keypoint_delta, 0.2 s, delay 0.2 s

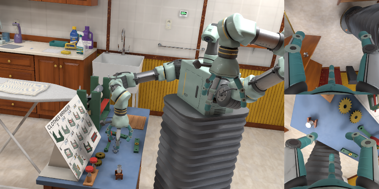R -56 694 1181, 1 100 0, 2 0 100, 83, tips 0 -49 147, 43 25 147, -43 25 147. L 284 313 845, 0 100 0, -37 0 93, 142, tips 0 82 147, 71 -41 147, -71 -41 147. Base. Camera 840, 3 35 94, 100 -9 0

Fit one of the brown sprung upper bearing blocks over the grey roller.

R513538426519499505478500493t500500499i500500500m500500500 L500499500 B500500500
